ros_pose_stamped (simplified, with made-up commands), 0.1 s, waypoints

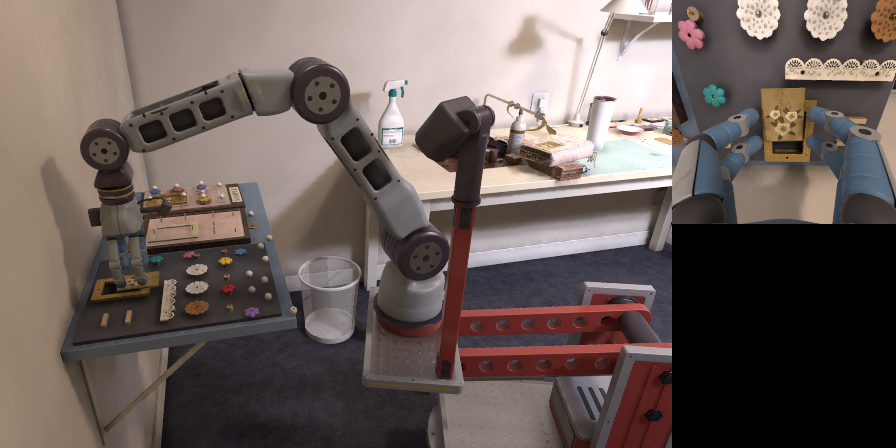R 866 233 872, 0 0 -100, -38 92 0, 54, tips 18 -35 146, 18 35 147, -18 35 147, -18 -35 147. Base. Camera 387 1019 1382, 9 -89 -44, -99 -11 0
pose: {position: {x: 0.8664, y: 0.2326, z: 0.8716}, orientation: {x: 0.194, y: -0.981, z: -0.001, w: 0.000}}
gripper: {position: 0.0542}
thumb: {thumb_x: 0.0184, thumb_y: -0.0353, thumb_z: 0.1463}
index: {index_x: 0.0184, index_y: 0.0349, index_z: 0.1467}
middle: {middle_x: -0.0184, middle_y: 0.0348, middle_z: 0.1467}
ring: {ring_x: -0.0184, ring_y: -0.0346, ring_z: 0.1469}
base: {forward: 0.0000, left: 0.0000, turn_left: 0.000}

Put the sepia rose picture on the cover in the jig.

pose: {position: {x: 0.8673, y: 0.2328, z: 0.8637}, orientation: {x: 0.190, y: -0.982, z: -0.002, w: 0.004}}
gripper: {position: 0.0540}
thumb: {thumb_x: 0.0184, thumb_y: -0.0360, thumb_z: 0.1466}
index: {index_x: 0.0184, index_y: 0.0348, index_z: 0.1470}
middle: {middle_x: -0.0184, middle_y: 0.0348, middle_z: 0.1463}
ring: {ring_x: -0.0184, ring_y: -0.0351, ring_z: 0.1470}
base: {forward: 0.0005, left: 0.0002, turn_left: 0.000}
